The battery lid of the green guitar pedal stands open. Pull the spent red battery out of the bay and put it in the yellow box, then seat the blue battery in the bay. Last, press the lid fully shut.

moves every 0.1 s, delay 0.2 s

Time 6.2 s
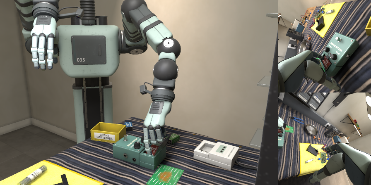C515 R445521397499600500516501401081t513490603i518589604m503590605r489590602e395452470 L513574395519598505549486586058t512510603i513416604m505463563r491466556e494484460

Li502502501
Li502503501
Li502503501
Li502504502
hold
Li502505502
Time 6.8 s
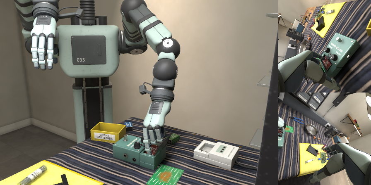C515 R445521397499600500516501401081t513490603i518589604m503590605r489590602e395452470 L513574394519598505549486586057t512510603i513418605m505463563r491466556e494484460

Li503505501
Li503504501
hold
hold
hold
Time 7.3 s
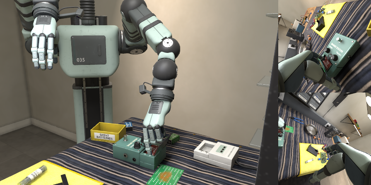C515 R445521397499600500516501401081t513490603i518589604m503590605r489590602e395452470 L513574394519598504549487586057t512510603i513419606m505463563r491466556e494484460

hold
Li502503501
hold
Li503503501
hold
Li503503501
Li503502500
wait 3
L498496499i502503501
